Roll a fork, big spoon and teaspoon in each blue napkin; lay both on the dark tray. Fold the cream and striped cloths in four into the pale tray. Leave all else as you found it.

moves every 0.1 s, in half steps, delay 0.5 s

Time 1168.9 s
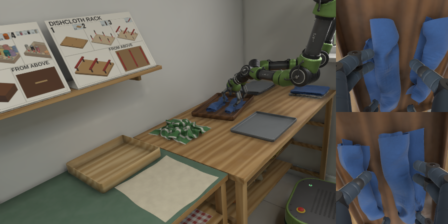C521 R595641672479597516577526441066t500458645i512542646m488541646e702584628 L579641646479597516423474559057t500537645i512464646m488464646e648585552

R537448493493500492500 L501446465493500492500
R544454489495500491500 L503452460493500492500
R543462490496500493500 L501462461493500492500
R536472491496500493500 L501470465
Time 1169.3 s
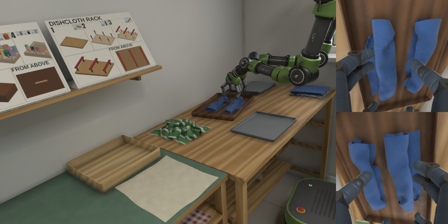C521 R596630672482598513578522441066t500458645i512541646m488541646e702584628 L578631645483598513422478559057t500537645i512464646m488464646e647585553

R525484495
L500490488499500498500
hold
hold
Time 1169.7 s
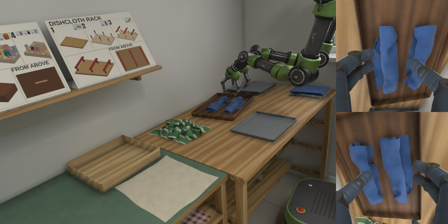C521 R601622671487599510579517441066t500458645i512541646m488541646e703585628 L579623639487599510421483559057t500537645i512464646m488464646e647585552

hold
hold
B499504499
B499510499
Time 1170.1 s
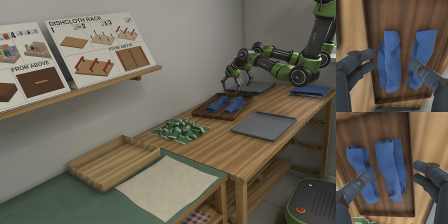C521 R605620671489599508579514440066t500458645i512541646m488541646e705585628 L579620636489599509421486560057t500537645i512464646m488464646e647585551

B497519497
B496527496
B495535495
B495542494
B493548493
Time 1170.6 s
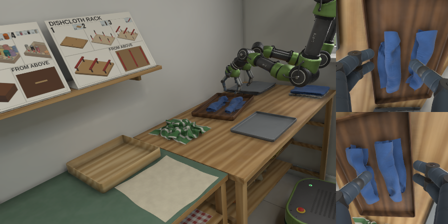C521 R605620671489599508579514440066t500458645i512541646m488541646e705585628 L578620636489599508421486560057t500537645i512464646m488464646e647585551

B492554492
B492559492
B492563491
B491567490
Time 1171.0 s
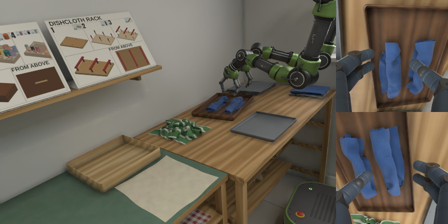C521 R600620661489599508578514439066t500458645i512541646m488541646e701585619 L573620627489599508422486561057t500537645i512464646m488464646e642585543

B490570490
B490573489
B490574489
B490574489
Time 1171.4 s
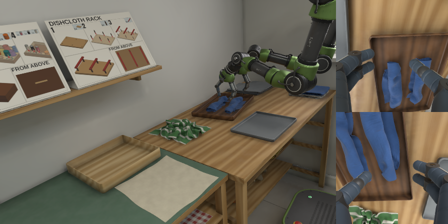C521 R591620644489599509577514437066t500458645i512541646m488541646e691585600 L564620610489599509423486562057t500537645i512464646m488464646e631585525

B489573490
B490572490
B490570490
B491567490
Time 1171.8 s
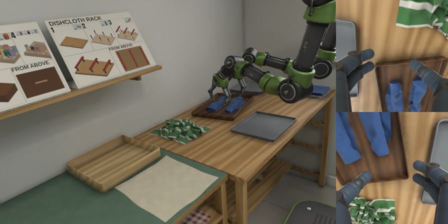C521 R579620622490599509575514435066t500458645i512541646m488541646e678585576 L550620589490599509425486565057t500537645i512464646m488464646e615585503

B491562491
B492557491
B493552492
B494546493
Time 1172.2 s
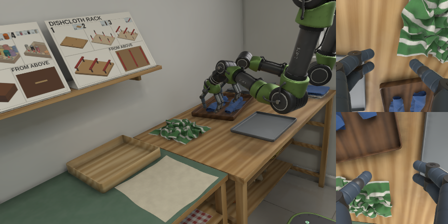C521 R566620599490599509573514433066t500458645i512541646m488541646e663585550 L536620567490599510427486567057t500537645i512464646m488464646e598585479

B495540495
B495532496
B496525496
B497517497
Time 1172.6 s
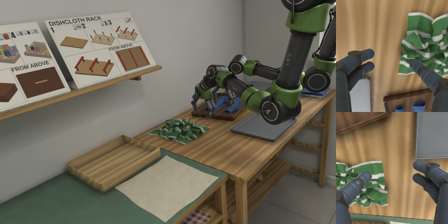C521 R554620580491599510571514431066t500458645i512541646m488541646e650585528 L524620549490599510429486569057t500537645i512464646m488464646e583585459

B499509499
hold
hold
hold
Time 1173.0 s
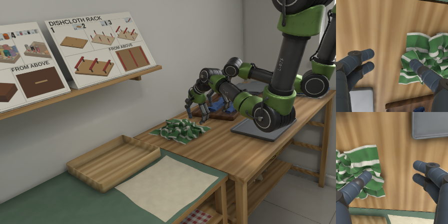C521 R546620569491599510570514430066t500458645i512541646m488541646e641585515 L515620538491599510430486570057t500537645i512464646m488464646e573585446

hold
hold
hold
R501498497
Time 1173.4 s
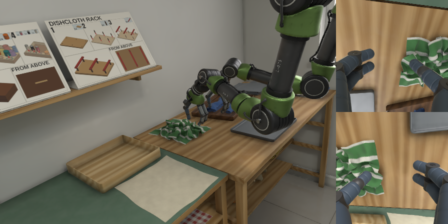C521 R545620567491599510570514430066t500458645i512541646m488541646e638585511 L514620536490599510430486570057t500537645i512464646m488464646e570585443

hold
hold
R497502506t500505500i500495500m500495500 L495502507t500495500i500505500m500505500
R490506515499500498500t500512500i500488500m500488500 L487506514499498498500t500496500i500502500m500503500
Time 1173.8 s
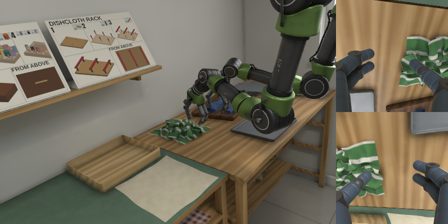C521 R545620567490599510570514430066t500458645i512541646m488541646e638585511 L514620536490599510430486570057t500537645i512464646m488464646e570585443

R481512527496500497500t500512500i500488500m500488500 L477512524498496497500t500495500i500504500m500504500
R475520537495500496500t500507500i500493500m500493500 L470518533495494496500m500503500
R470526544495498496500t500504499i500497500m500497500 L467526539495494496500t500495500i500505500m500505500
R468530545495498496500t500503500i500497500m500497500 L464530543495494496500t500495500m500505500
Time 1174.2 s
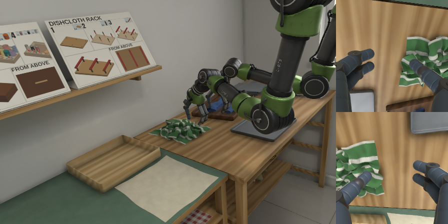C521 R545620567491599510570514430066t500458645i512541646m488541646e638585511 L514620536490599510430486570056t500537645i512464646m488464646e570585443

R468534545495500496500t500503500m500498500 L464534543495492496500i500505500m500505500
R471536542495500496500t500508498i500494499m500494499 L465534540495492496500t500499500i500501500m500501500
R473538538495500496500t500501500i500499500m500499500 L469538535495492496500t500492498i500506499m500506499
R475540537495498496500t500505499i500495499m500496499 L471540534497492495500t500499500i500502500m500501500
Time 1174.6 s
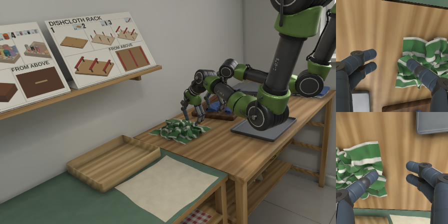C521 R542622571492599508570511430044t500469646i512530647m488530646e635584513 L510622540492599508428488569047t500532645i512468646m488468646e568584447

R477542533495498496500t500497501i500500501m500500501 L474542531497492495500t500496499i500503499m500503499
R478544531495500496500t500498501 L476544527495494496500t500503501i500500501m500499501
R482548529495500496500 L480548525495494496500
R482552526495500496500 L481552524495494496500i500499501
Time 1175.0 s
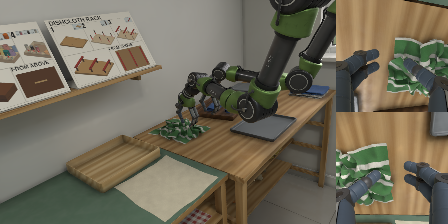C521 R537628579495600505571507430034t500475644i512526646m488526646e627581519 L504628547494600505425493566039t500528645i512472646m488473646e563580456

R485556522495500496500 L482556521496494493500
R486558519495500496500 L485558518496494493500
R489558513 L488558511
R493554508 L492554507
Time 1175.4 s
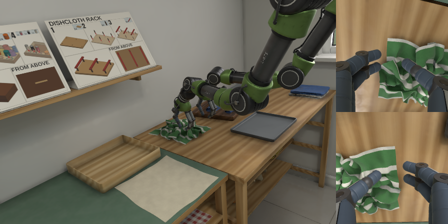C521 R533635584498600502571503430035t500474645i512526647m488526647e621577524 L500635552497600502423497563034t500525645i512475646m488475646e558576463

R497546502 L497544502
R500534500500500500500 L499534498
R502520499 L499520498
R502508499 L501510497
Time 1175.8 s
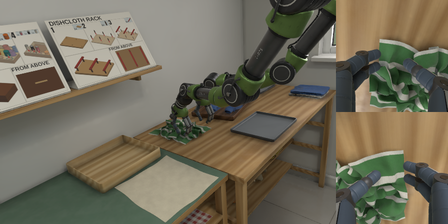C521 R530644588501600499571499430036t500473646i512526647m488526647e614572529 L497644556501600499420501561036t500527645i512474647m488474647e553570471

hold
hold
hold
hold
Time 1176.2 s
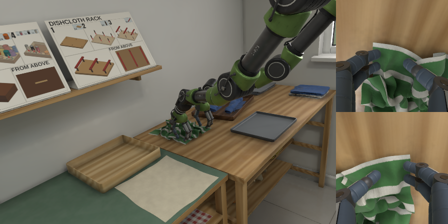C521 R529652589501600499571498430036t500473646i512526647m488526647e610568532 L496652557502600499420502560036t500527645i512474647m488474647e550565476

hold
L503496496
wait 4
R501502497 L501500497
R501504497 L501504497
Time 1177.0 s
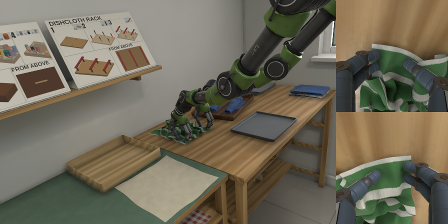C521 R529653589501600499571498430036t500473646i512526647m488526647e610568533 L496653557501600499420502560036t500527645i512474647m488474647e550565477

R501506497 L501506497
R502506499 L503506496
R502506499 L503506496
L503508496
hold
Rt500499500i500500499
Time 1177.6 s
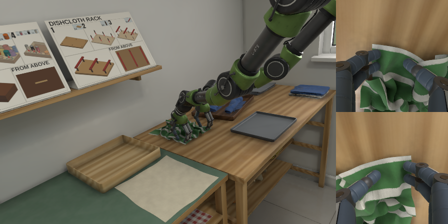C521 R529653589501600498571498430036t500473646i512526647m488526647e609567533 L496653557501600499420502560036t500527645i512474647m488474647e550565476

hold
Rt500498501
Rt500498501
hold
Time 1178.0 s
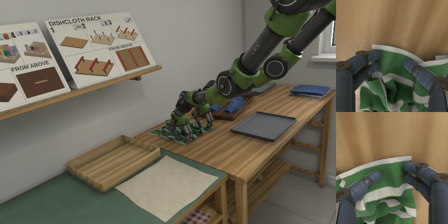C521 R529654589501600499571499430035t500474645i512526647m488526647e609567533 L496653557501600499420501560036t500527645i512474647m488474647e549564477

Rt500504501i500496501m500494500 Lt500496500i500505500m500505500
L503506496
Rt500505500i500496500 Lt500496500m500505500
R504506495t500506500i500494500m500494500 Lt500496500i500505500m500505500
Rt500506500i500494500m500494500 Lt500496500i500505500m500505500
Rt500505500i500495500m500494500 Lt500496500m500505500
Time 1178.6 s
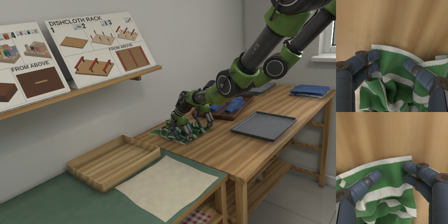C521 R529654589501600499571499430035t500474645i512526646m488526647e609566533 L496653557501600499420502560036t500527645i512474647m488474647e549563478

Rt500505500i500494500m500494500 Lt500496500i500504500m500504500
Rt500505500i500494500m500494500 Lt500496500i500504500m500504500
R505506497t500505500i500495500m500494500 Lt500496500i500504500m500504500
Rt500505500i500494500m500494500 Lt500496500i500504500m500504500
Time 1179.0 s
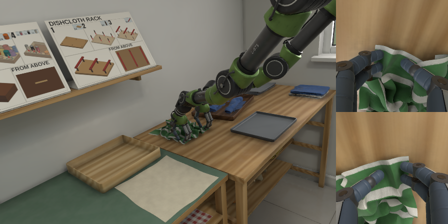C521 R528653589500600499571499430023t500479646i512520647m488519647e609567533 L496654557501600499420501560026t500522645i512479646m488479646e549564478

Rt500504500i500495500m500494500 Lt500496500i500504500m500504500
Rt500504500i500495500m500495500 Lt500496501i500504501m500504501
Rt500504501i500495500m500495500 Lt500496501m500504501
Rt500504500i500494500m500495500 Lt500496500i500504500m500504500
